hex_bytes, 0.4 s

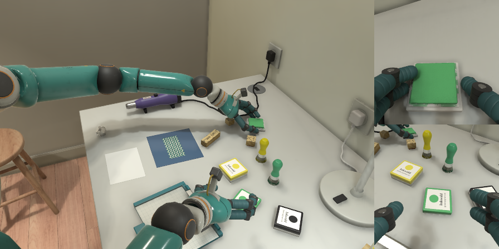R 98 554 450, 53 52 68, 83 -13 -55, 78, tips 0 -48 146, 12 46 146, -12 47 147. L 230 639 838, 80 60 -3, -13 12 -98, 55, tips 0 37 145, 12 -30 146, -12 -41 147. Camera 658, 0 61 79, 100 1 0

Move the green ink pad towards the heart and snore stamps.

8008008008008008006238008008008008008008008008008F67EF71280080080069480085380080076980D8007E1801
